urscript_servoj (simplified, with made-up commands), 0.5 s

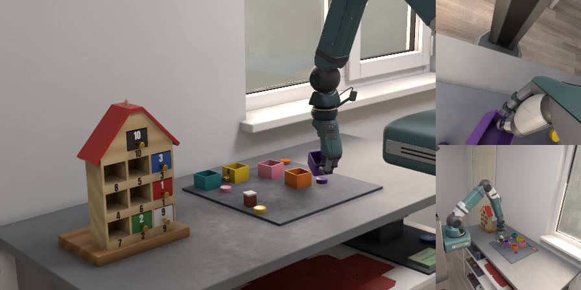R joints -2 39 120 21 -150, 485 -14 101, 53 -28 -80, -71 37 -60, 1, tips 15 39 125, 22 54 126, 4 55 125. Torso joints 789. Base. Camera -755 1270 638, 77 -58 -26, -61 -79 -3
servoj([-0.0371, 0.6768, 2.1008, 0.3652, -2.6255])
rq_move(253)
set_thumb([0.015, 0.039, 0.125])
set_index([0.022, 0.054, 0.126])
set_middle([0.004, 0.055, 0.125])
set_torso([0.789])
set_base([0.000, 0.000, 0.0000])

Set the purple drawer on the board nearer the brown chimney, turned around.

servoj([-0.0840, 0.7413, 1.9611, 0.4471, -1.9649])
rq_move(255)
set_thumb([0.015, 0.042, 0.124])
set_index([0.021, 0.052, 0.125])
set_middle([0.004, 0.054, 0.125])
set_base([0.000, 0.000, 0.0002])
